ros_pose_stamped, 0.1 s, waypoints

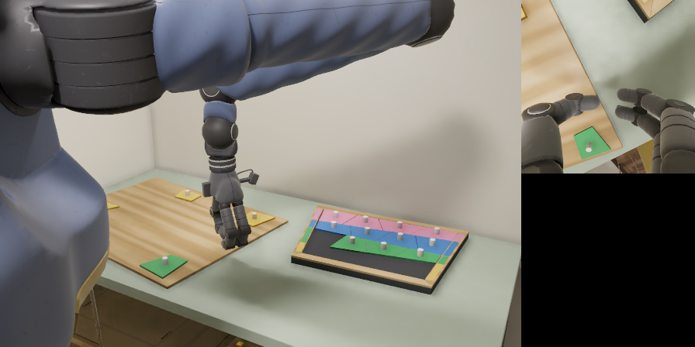R 546 -304 56, -2 -5 -100, -87 -49 4, 24, tips 0 -24 159, 15 22 160, -15 22 160. Base. Camera -517 -470 600, 94 8 -33, 8 -100 0
pose: {position: {x: 0.5457, y: -0.3040, z: 0.0558}, orientation: {x: 0.862, y: -0.506, z: 0.004, w: 0.027}}
gripper: {position: 0.0235}
thumb: {thumb_x: 0.0000, thumb_y: -0.0237, thumb_z: 0.1587}
index: {index_x: 0.0152, index_y: 0.0224, index_z: 0.1604}
middle: {middle_x: -0.0152, middle_y: 0.0222, middle_z: 0.1598}
base: {forward: 0.0000, left: 0.0000, turn_left: 0.000}

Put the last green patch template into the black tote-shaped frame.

pose: {position: {x: 0.5173, y: -0.2019, z: 0.0558}, orientation: {x: 0.867, y: -0.498, z: 0.001, w: 0.025}}
gripper: {position: 0.0238}
thumb: {thumb_x: 0.0000, thumb_y: -0.0236, thumb_z: 0.1587}
index: {index_x: 0.0152, index_y: 0.0232, index_z: 0.1604}
middle: {middle_x: -0.0152, middle_y: 0.0215, middle_z: 0.1594}
base: {forward: 0.0002, left: -0.0001, turn_left: 0.000}
